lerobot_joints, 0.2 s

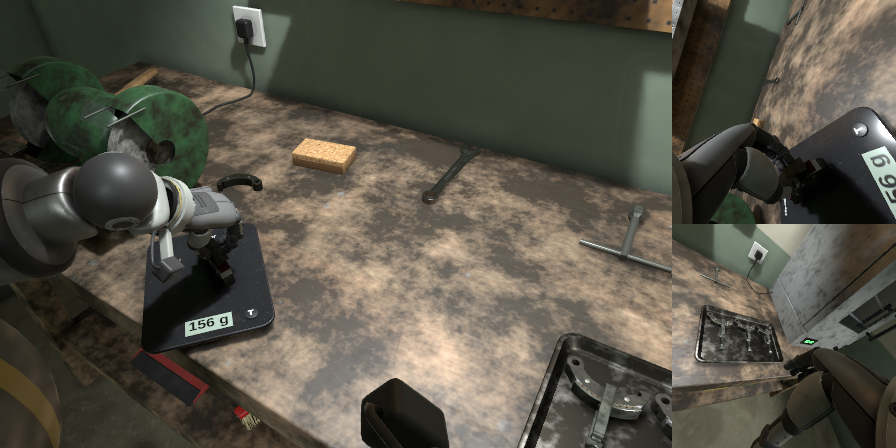R joints 136 18 -89 125 -105 96 -74, 519 47 215, 0 0 -100, 100 0 0, 81, tips 13 -10 103, 18 89 104, 3 90 105, -11 90 102, -24 88 86. L joints -42 37 72 142 41 -77 23, 312 537 77, -18 32 -93, -87 -49 0, 14, tips 12 -26 104, 20 -53 105, 5 -52 106, -8 -35 52, -18 -34 47. Torso joints 162. Camera 400 34 497, 12 77 -63, 98 -19 -5
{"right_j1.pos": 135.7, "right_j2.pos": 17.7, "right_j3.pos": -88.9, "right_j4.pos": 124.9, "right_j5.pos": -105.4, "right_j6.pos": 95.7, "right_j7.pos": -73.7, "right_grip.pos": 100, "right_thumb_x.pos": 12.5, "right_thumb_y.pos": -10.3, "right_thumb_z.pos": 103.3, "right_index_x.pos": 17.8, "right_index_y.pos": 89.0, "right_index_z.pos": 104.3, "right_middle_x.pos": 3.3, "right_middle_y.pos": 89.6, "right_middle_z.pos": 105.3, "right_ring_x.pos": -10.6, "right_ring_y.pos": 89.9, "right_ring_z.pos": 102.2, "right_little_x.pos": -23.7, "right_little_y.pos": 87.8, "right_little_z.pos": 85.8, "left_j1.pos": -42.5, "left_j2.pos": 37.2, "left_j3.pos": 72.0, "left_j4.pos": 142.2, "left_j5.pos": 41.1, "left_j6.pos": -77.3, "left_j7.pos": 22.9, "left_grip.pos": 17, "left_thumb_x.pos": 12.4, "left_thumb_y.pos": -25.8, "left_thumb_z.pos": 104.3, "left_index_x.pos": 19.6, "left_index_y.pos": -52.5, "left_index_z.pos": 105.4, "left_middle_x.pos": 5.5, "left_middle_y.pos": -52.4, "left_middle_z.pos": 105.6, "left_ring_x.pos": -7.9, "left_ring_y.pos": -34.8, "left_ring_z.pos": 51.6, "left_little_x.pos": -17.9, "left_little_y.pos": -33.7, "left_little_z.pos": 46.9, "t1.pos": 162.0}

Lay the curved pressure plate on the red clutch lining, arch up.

{"right_j1.pos": 135.7, "right_j2.pos": 17.7, "right_j3.pos": -88.9, "right_j4.pos": 124.9, "right_j5.pos": -105.4, "right_j6.pos": 95.7, "right_j7.pos": -73.7, "right_grip.pos": 100, "right_thumb_x.pos": 12.5, "right_thumb_y.pos": -10.3, "right_thumb_z.pos": 103.3, "right_index_x.pos": 17.8, "right_index_y.pos": 89.0, "right_index_z.pos": 104.3, "right_middle_x.pos": 3.3, "right_middle_y.pos": 89.6, "right_middle_z.pos": 105.3, "right_ring_x.pos": -10.6, "right_ring_y.pos": 89.9, "right_ring_z.pos": 102.2, "right_little_x.pos": -23.7, "right_little_y.pos": 87.8, "right_little_z.pos": 85.8, "left_j1.pos": -42.4, "left_j2.pos": 37.4, "left_j3.pos": 71.8, "left_j4.pos": 142.2, "left_j5.pos": 41.0, "left_j6.pos": -77.3, "left_j7.pos": 23.0, "left_grip.pos": 0, "left_thumb_x.pos": 12.7, "left_thumb_y.pos": -30.2, "left_thumb_z.pos": 103.1, "left_index_x.pos": 19.3, "left_index_y.pos": -50.5, "left_index_z.pos": 104.8, "left_middle_x.pos": 5.4, "left_middle_y.pos": -50.1, "left_middle_z.pos": 105.1, "left_ring_x.pos": -8.0, "left_ring_y.pos": -34.4, "left_ring_z.pos": 52.2, "left_little_x.pos": -17.7, "left_little_y.pos": -33.8, "left_little_z.pos": 46.9, "t1.pos": 162.0}
